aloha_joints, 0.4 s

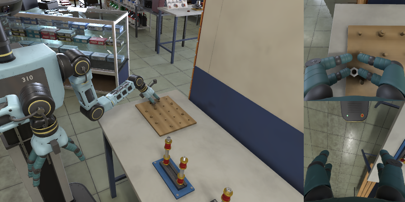R joints 100 19 -83 99 101 -98 -9, 412 -9 292, 0 0 -100, 0 100 0, 112, tips 19 -66 131, 19 66 131, -19 66 131, -19 -66 131. L joints -3 4 96 101 15 -67 70, 60 717 21, 15 61 -78, 97 -24 0, 8, tips 19 13 108, 19 -11 107, -19 -15 109, -19 15 109. Torso joints 788. Base. Camera 883 -94 802, -60 57 -57, 67 74 3
[-0.049, 0.061, 1.671, 1.756, 0.265, -1.174, 1.227, 0.07, 0.019, 0.013, 0.108, 0.019, -0.011, 0.107, -0.019, -0.015, 0.109, -0.019, 0.015, 0.109, 1.737, 0.340, -1.452, 1.723, 1.754, -1.718, -0.164, 1.00, 0.019, -0.066, 0.131, 0.019, 0.066, 0.131, -0.019, 0.066, 0.131, -0.019, -0.066, 0.131, 0.788, 0.000, 0.000, 0.000]

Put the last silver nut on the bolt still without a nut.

[-0.050, 0.066, 1.672, 1.773, 0.264, -1.196, 1.233, 0.10, 0.019, 0.014, 0.109, 0.019, -0.014, 0.109, -0.019, -0.013, 0.110, -0.019, 0.014, 0.110, 1.737, 0.337, -1.452, 1.720, 1.754, -1.718, -0.165, 1.00, 0.019, -0.066, 0.131, 0.019, 0.066, 0.131, -0.019, 0.066, 0.131, -0.019, -0.066, 0.131, 0.788, 0.000, 0.000, 0.000]
